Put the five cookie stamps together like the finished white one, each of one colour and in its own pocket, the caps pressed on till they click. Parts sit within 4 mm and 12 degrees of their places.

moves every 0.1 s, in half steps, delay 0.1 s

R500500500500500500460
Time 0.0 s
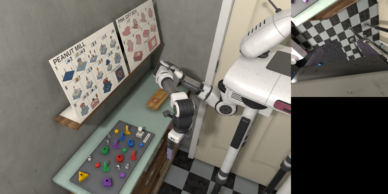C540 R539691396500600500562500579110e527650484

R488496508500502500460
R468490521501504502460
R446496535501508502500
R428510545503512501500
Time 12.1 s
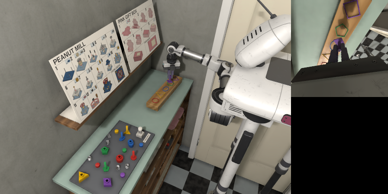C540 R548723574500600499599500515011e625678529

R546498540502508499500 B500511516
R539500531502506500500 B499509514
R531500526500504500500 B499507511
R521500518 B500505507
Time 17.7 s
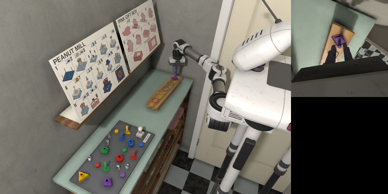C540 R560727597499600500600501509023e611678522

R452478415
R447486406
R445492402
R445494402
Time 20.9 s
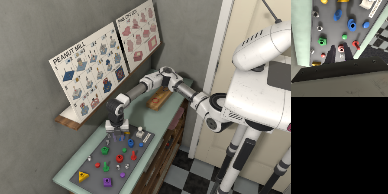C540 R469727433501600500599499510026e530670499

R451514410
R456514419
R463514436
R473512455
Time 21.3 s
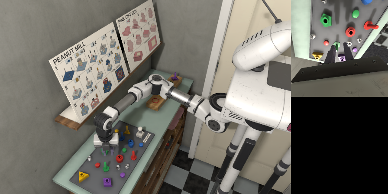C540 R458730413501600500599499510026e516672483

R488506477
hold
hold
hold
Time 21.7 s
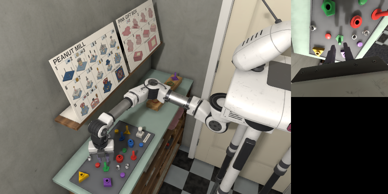C540 R455732407501600500599499510026e513673477

R500518500
R503534501
R503540501
R500538500
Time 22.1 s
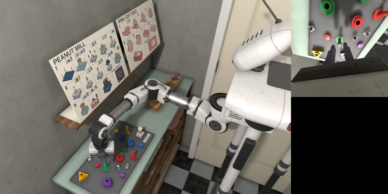C540 R455735407501600500599499510026e513675477

R500530500
R500518500
R500508500
hold
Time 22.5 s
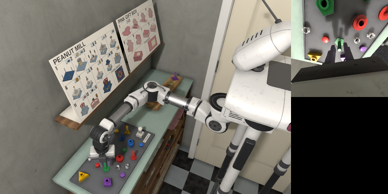C540 R455741407500600500599500510026e512678477

hold
R500500500500500500474
hold
hold
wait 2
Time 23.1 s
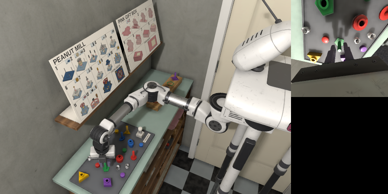C540 R455742407500600500600500510022e512678477

hold
hold
hold
R500474500
R503448505
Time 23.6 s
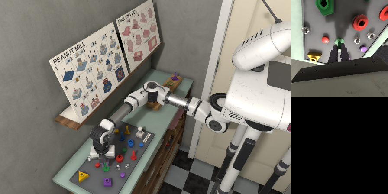C540 R455741407501600500599499510011e512678477

R518440533500502500500
R535448565500506500500
R545458583500506500500
R550466589499506498500e562486576
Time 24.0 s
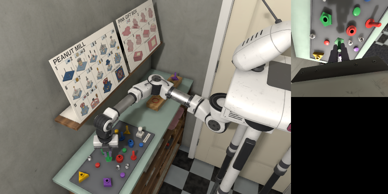C540 R460729417500600500600500507011e517672484

R551474590499506498500e564494572
R550480593501506497500e569494569
R550484593502506499500
R552486592500506500500
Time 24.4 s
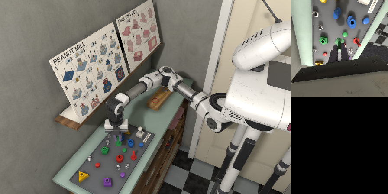C540 R471724437500600500600500503011e532669500

R552486592500506500500
R551490595501506497500
R551492595501508497500
R552492592500508500500
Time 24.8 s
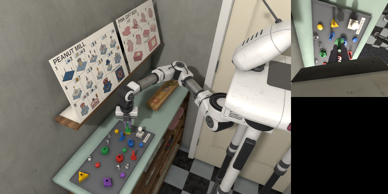C540 R482722457500600500600500499011e550668513

R553494594500506500500
R551494595500506500500
R550496593500506500500
R551498595502506499500
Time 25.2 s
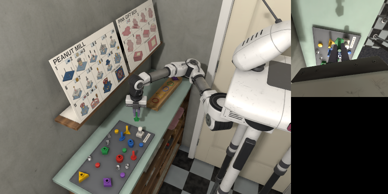C540 R494720477499600499600501493011e570669521

R553498594501506497500e582514513
R553498594500506500500
R551500595500506500500
R551500595502506499500
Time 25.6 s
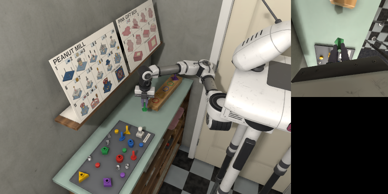C540 R505720498499600499599501489011e589672524

R552502592502506499500
R552502592500506500500
R551502595500506500500
R551504595500506500500
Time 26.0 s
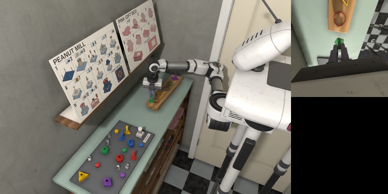C540 R516720518499600499599500485011e604673523

R552506592502506499500
R553506594502506499500
R551506595500508500500
R550508593500508500500
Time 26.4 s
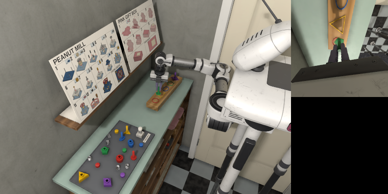C540 R527721539500600500598500480011e615675521

R552510592502506499500
R553512594502506499500
R552514592500506500500
R550516591500506500500
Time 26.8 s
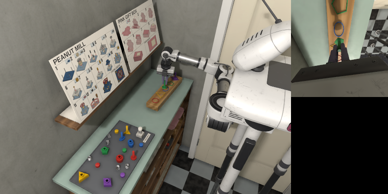C540 R539723559500600499597500475011e619676520

R547518586502506499500
R542520577502504499500
R533520562502504499500
R524518544
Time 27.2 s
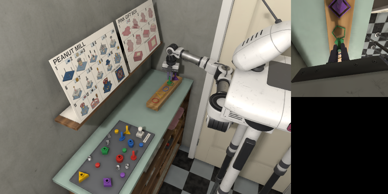C540 R548728577500600499596500471011e619678520

R511512521
R503504505
hold
hold
R500504500
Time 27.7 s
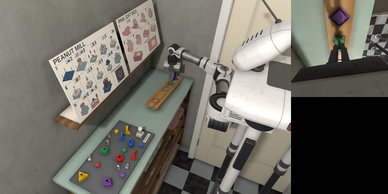C540 R551730581500600500596500471011e617679521

R500510500
R500512500
R500512500
R500510500
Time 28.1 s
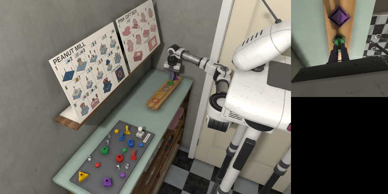C540 R551731581500600500596500471011e618680521

R500506500
hold
hold
R500502500501500502512
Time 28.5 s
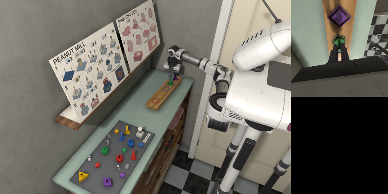C540 R551733581500600500596500471011e618680521

hold
R500500500
hold
R497496499
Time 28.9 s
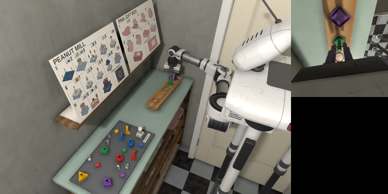C540 R551733581499600500596501471023e618681520

R500474500499500498500
R497450495499500498503
R482446471500498500500e498480501
R462458443500494500500
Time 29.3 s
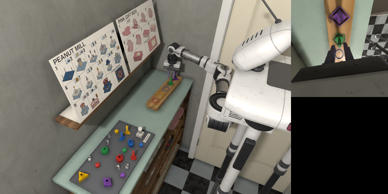C540 R550726580500600500596500471026e617678521

R452474424500494500500
R445486416500494500500
R444492414502492499500
R443494412502492499500
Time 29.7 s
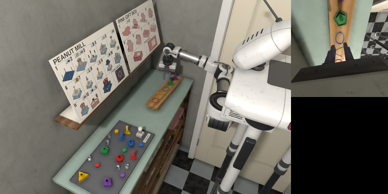C540 R539721563500600501597500475026e618675520

R443496412500492500500
R443500412498492501500
R443502412500494500500
R443502412500494500500
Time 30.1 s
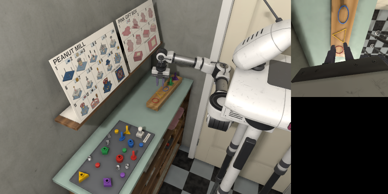C540 R527720544500600502598500481026e615674521

R442502411500492500500
R443504412500492500500
R443506412500492500500
R443506412500492500500
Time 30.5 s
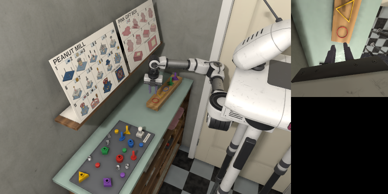C540 R515721525501600502599500486026e606673523

R443506412500494500500
R443508412501494502500
R443508412501492502500
R443508412500492500500
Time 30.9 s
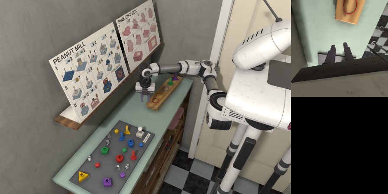C540 R503723506500600503600500492026e593672524

R443510412500492500500e418506492
R443512412500494500500
R444512414500494500500
R444512414501492502500
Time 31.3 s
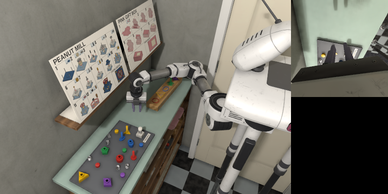C540 R491725487501600504600499497026e575673522

R443514412501492502500
R444516414500492500500
R447516419500494500500
R454518427501494502500
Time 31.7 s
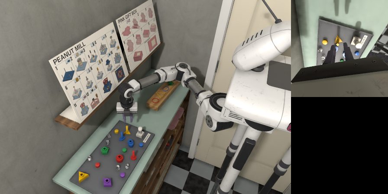C540 R479728468501600504600499503026e556672516

R464518442
R474514460500496500500
R484508479
hold
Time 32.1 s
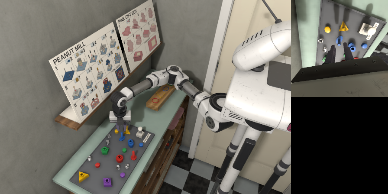C540 R472731457500600505600499506026e544673510

hold
hold
hold
R501516502
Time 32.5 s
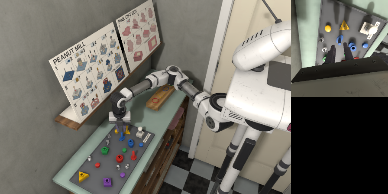C540 R471731457500600505600500506026e543674509

R501532502
R501540502
R500538500
R502530499
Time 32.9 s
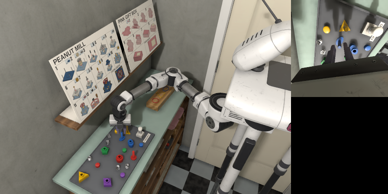C540 R471738457500600505600499506026e543676510

R502518499
R500508500
hold
hold
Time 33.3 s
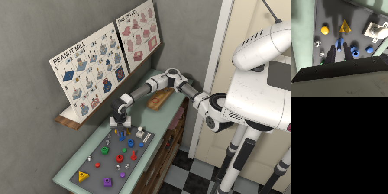C540 R472741457500600505600500506026e543678510

R500500500500500500474
hold
hold
hold
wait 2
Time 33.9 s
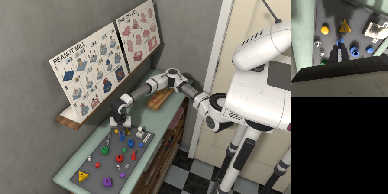C540 R472741457500600505600500506011e543679510

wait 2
R500474500
R508448502
R539446518500498500500e536480519
R569458535500496500500
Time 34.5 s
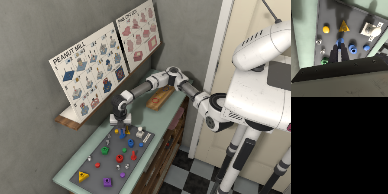C540 R473734457500600505600500506011e543676510

R582470555499494498500
R579478571499494498500
R575486580500494500500
R573488584500494500500
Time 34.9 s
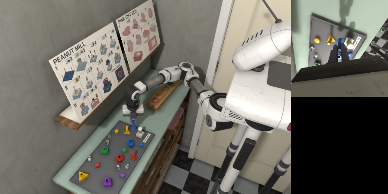C540 R490729470499600505599500510011e561673519

R569490585499494498500
R565492587501494497500
R565492590502494499500
R565494590500494500500e599514503
